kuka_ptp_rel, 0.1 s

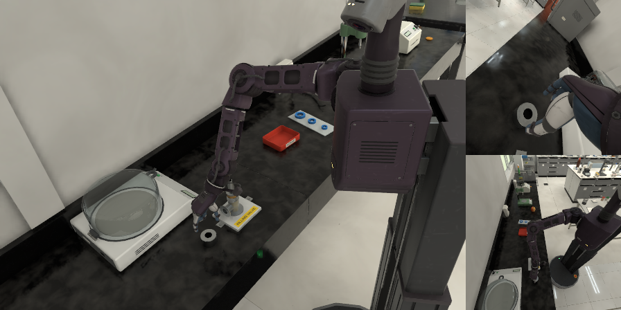R joints 85 24 -145 89 -12 -16 118, 490 -75 88, 0 1 -100, 72 69 1, 44, tips 13 1 105, 13 79 105, 5 37 63, -8 34 55, -17 32 50. Torso joints 842. Base. Camera 169 693 970, 21 -77 -60, -98 -18 -10

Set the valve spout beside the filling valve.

PTP_REL {A1 0.43, A2 1.55, A3 0.64, A4 1.83, A5 0.62, A6 -1.63, A7 0.52}
GRIP(30.0)
SET_thumb({thumb_x 1.0, thumb_y 5.5, thumb_z 0.7})
SET_index({index_x 0.1, index_y -6.0, index_z 0.5})
